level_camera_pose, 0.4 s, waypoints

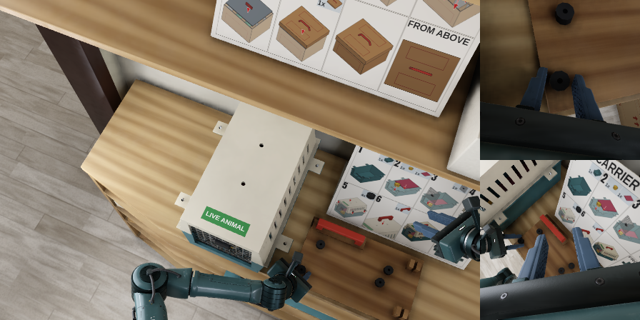R 415 1024 310, -39 75 54, 82 1 58, 34. L 172 1361 269, 44 79 43, 70 0 -71, 34. Base. Camera 2248, 0 91 41, 100 0 0
R604756327461575554582501558034 L543840317544579543570500429034 B500500500

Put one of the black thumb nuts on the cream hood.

L543840318544578543570500429016
